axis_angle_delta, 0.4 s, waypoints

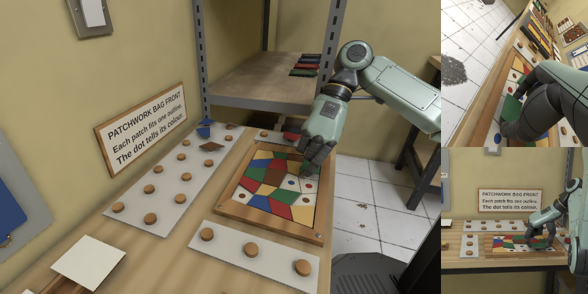R 386 -79 25, 18 -9 -98, 51 86 2, 32, tips 20 21 149, 19 91 150, 8 54 76, -13 51 68. Base. Camera 606 403 384, 2 -85 -53, -100 1 -4

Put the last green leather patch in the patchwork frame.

position: -0.2 0.1 -0.7; rotation: 0.04 0.84 -0.54 0.8; gripper: 1.7; thumb: 0.1 1.3 -0.2; index: 0.2 -1.3 -0.2; middle: 0.0 0.0 0.1; ring: 0.0 0.0 0.0
base: 0.0 0.0 0.0
